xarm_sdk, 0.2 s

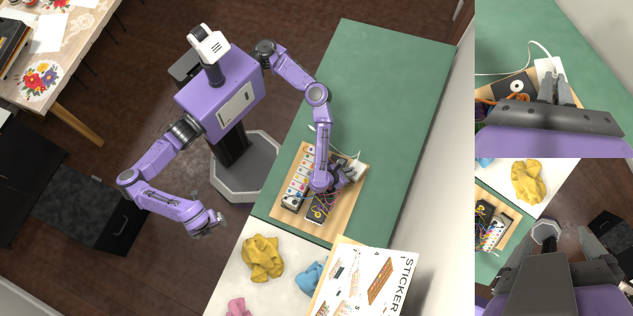R 437 -420 1209, 0 0 -100, -36 -93 0, 94. L 617 159 907, 24 75 -62, 96 -29 1, 12. Base. Camera 836 -377 2490, -37 15 -92, 70 70 -17
right.set_servo_cartesian([437.4, -419.6, 1208.9, -179.8, -0.1, -21.1])
right.set_gripper_position(850)
left.set_servo_cartesian([616.8, 158.6, 907.5, 179.2, -51.9, 73.5])
left.set_gripper_position(104)
base.move(0.0, 0.0, 0.0)

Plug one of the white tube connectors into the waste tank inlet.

right.set_servo_cartesian([441.3, -419.0, 1208.0, -179.9, 0.0, -21.1])
left.set_servo_cartesian([617.0, 158.4, 907.8, 180.1, -52.2, 72.8])
left.set_gripper_position(0)
